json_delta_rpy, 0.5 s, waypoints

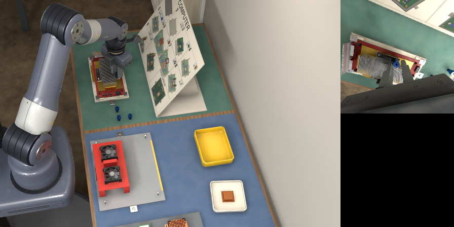R 376 370 878, 0 0 -100, 60 -80 0, 22. Base. Camera 236 -845 2269, 17 57 -80, 98 -21 6

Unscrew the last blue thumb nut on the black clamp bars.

{"arm": {"position": {"x": 3.9, "y": -0.8, "z": 0.0}, "rotation": {"roll": -0.1, "pitch": 0.2, "yaw": 57.3}, "grip": 0.00}, "base": {"forward": 0.3, "left": -0.3, "turn_left": 0.0}}
